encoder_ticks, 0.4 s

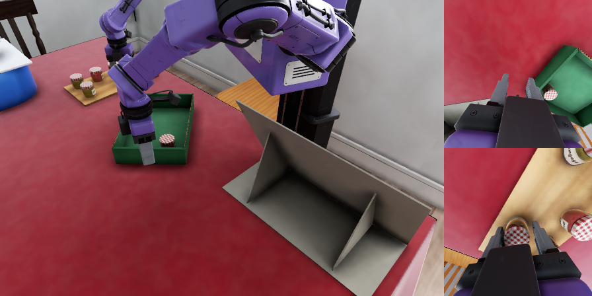R joints 128 69 19 99 -63 -63 -33, 444 -452 36, 0 0 -100, 93 -36 0, 60. L joints 127 28 38 112 -50 -60 77, 452 147 121, 0 0 -100, 0 -100 0, 40. Torso joints 741. Base. Camera 481 763 649, -26 -71 -66, -94 35 0
3506,2831,2261,3176,1326,1326,1676,60,3493,2366,2477,3326,1479,1365,2920,40,741,0,0,2048

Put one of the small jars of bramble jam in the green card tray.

3505,2832,2260,3176,1324,1329,1676,34,3493,2366,2477,3325,1479,1365,2920,40,741,0,0,2048
